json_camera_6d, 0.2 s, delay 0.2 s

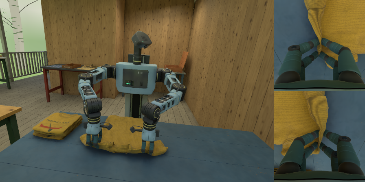R -217 276 756, -6 95 30, -11 29 -95, 0, tips 18 -2 130, 19 11 131, -19 2 130, -19 -9 131. L 51 300 731, -6 95 30, 11 -29 95, 0, tips 20 10 129, 19 -7 127, -19 -8 128, -19 6 127. Base. Camera 533, 6 -96 -29
{"right": {"position": [-0.217, 0.276, 0.756], "rotation": [0.992, 0.087, -0.092, -0.114, 0.293, -0.949], "gripper": 0.000, "thumb": [0.018, -0.002, 0.130], "index": [0.019, 0.011, 0.131], "middle": [-0.019, 0.002, 0.130], "ring": [-0.019, -0.009, 0.131]}, "left": {"position": [0.051, 0.300, 0.731], "rotation": [-0.992, -0.086, 0.091, 0.112, -0.293, 0.949], "gripper": 0.000, "thumb": [0.020, 0.010, 0.129], "index": [0.019, -0.007, 0.127], "middle": [-0.019, -0.008, 0.128], "ring": [-0.019, 0.006, 0.127]}, "base": [0.000, 0.000, 0.000]}

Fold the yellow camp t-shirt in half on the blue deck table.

{"right": {"position": [-0.219, 0.290, 0.754], "rotation": [0.992, 0.092, -0.089, -0.113, 0.307, -0.945], "gripper": 0.000, "thumb": [0.018, 0.027, 0.108], "index": [0.019, -0.033, 0.093], "middle": [-0.019, -0.038, 0.093], "ring": [-0.019, 0.034, 0.094]}, "left": {"position": [0.050, 0.313, 0.729], "rotation": [-0.992, -0.086, 0.092, 0.115, -0.309, 0.944], "gripper": 0.000, "thumb": [0.019, -0.016, 0.112], "index": [0.019, 0.028, 0.100], "middle": [-0.019, 0.028, 0.100], "ring": [-0.019, -0.028, 0.100]}, "base": [0.000, 0.000, 0.000]}
